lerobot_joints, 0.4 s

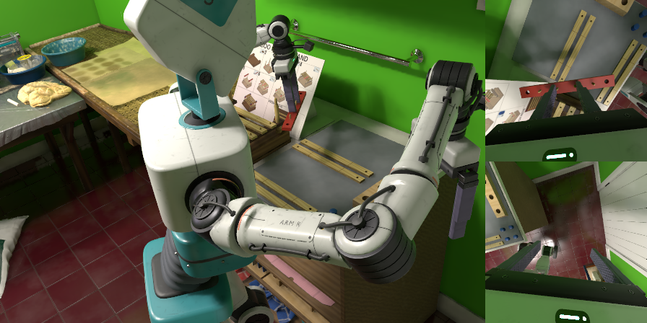R joints 121 54 -94 94 110 -109 43, 439 -301 318, 0 0 -100, 0 -100 0, 128. L joints 70 79 -51 106 92 -104 -6, 409 425 202, 9 -5 -99, -52 -86 0, 51. Torso joints 326. Base. Camera 1 -882 923, 13 82 -56, 96 -24 -13
{"right_j1.pos": 120.9, "right_j2.pos": 53.8, "right_j3.pos": -94.0, "right_j4.pos": 94.1, "right_j5.pos": 110.5, "right_j6.pos": -109.3, "right_j7.pos": 43.3, "right_grip.pos": 100, "left_j1.pos": 70.1, "left_j2.pos": 79.5, "left_j3.pos": -50.9, "left_j4.pos": 106.0, "left_j5.pos": 92.5, "left_j6.pos": -103.7, "left_j7.pos": -5.5, "left_grip.pos": 40, "t1.pos": 325.6, "forward.pos": 0.0, "left.pos": 0.0, "turn_left.pos": 0.0}

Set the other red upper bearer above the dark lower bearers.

{"right_j1.pos": 120.9, "right_j2.pos": 53.8, "right_j3.pos": -94.0, "right_j4.pos": 94.2, "right_j5.pos": 110.4, "right_j6.pos": -109.3, "right_j7.pos": 43.3, "right_grip.pos": 100, "left_j1.pos": 68.8, "left_j2.pos": 94.7, "left_j3.pos": -48.6, "left_j4.pos": 111.3, "left_j5.pos": 103.2, "left_j6.pos": -102.5, "left_j7.pos": -29.0, "left_grip.pos": 32, "t1.pos": 325.7, "forward.pos": 0.0, "left.pos": 0.0, "turn_left.pos": 0.0}
